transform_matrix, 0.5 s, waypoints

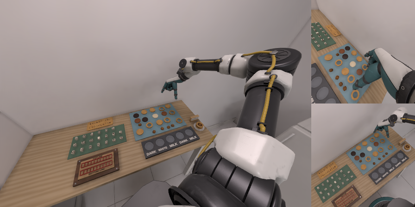R 445 -500 254, -9 29 -95, 99 11 -7, 72, tips 15 -12 123, 16 105 124, 6 44 74, -10 40 66, -22 39 60. Base. Camera 62 -61 661, 58 -49 -65, -64 -77 0
matrix: -0.081 0.992 -0.095 0.445 0.950 0.106 0.293 -0.500 0.301 -0.066 -0.951 0.254; gripper: 0.072; thumb: 0.015 -0.012 0.123; index: 0.016 0.105 0.124; middle: 0.006 0.044 0.074; ring: -0.010 0.040 0.066; little: -0.022 0.039 0.060
base: 0.000 0.000 0.000

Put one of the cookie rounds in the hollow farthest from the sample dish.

matrix: -0.228 0.954 -0.196 0.402 0.907 0.282 0.313 -0.475 0.354 -0.107 -0.929 0.171; gripper: 0.071; index: 0.016 0.106 0.124; middle: 0.006 0.043 0.075; little: -0.021 0.040 0.059
